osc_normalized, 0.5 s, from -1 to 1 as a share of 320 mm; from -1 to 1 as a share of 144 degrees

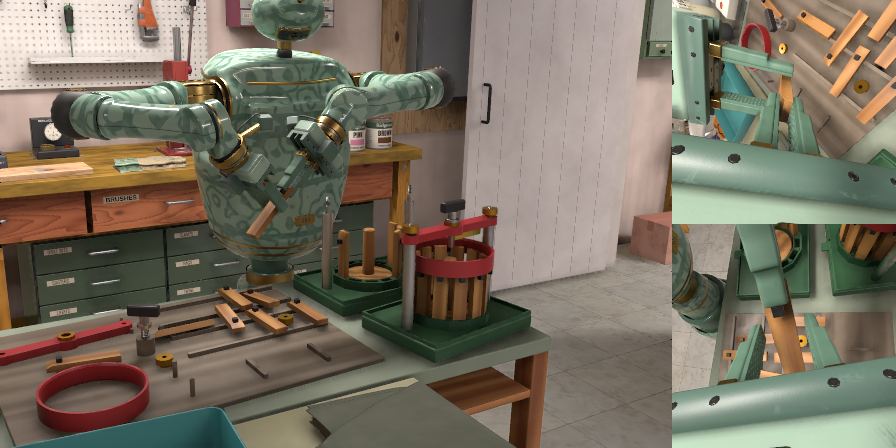R 426 -283 254, -6 67 -74, 100 9 0, 42. L 423 -246 276, 6 -74 -67, -7 67 -74, 11. Base. Camera 1511 -1031 570, -74 62 -26, 64 77 1

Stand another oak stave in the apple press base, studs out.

[0.002, -0.059, 0.038, -0.005, 0.003, -0.004, 0.24, 0.006, 0.045, -0.013, 0.026, -0.084, -0.081, 1.00, 0.000, 0.000, 0.000]
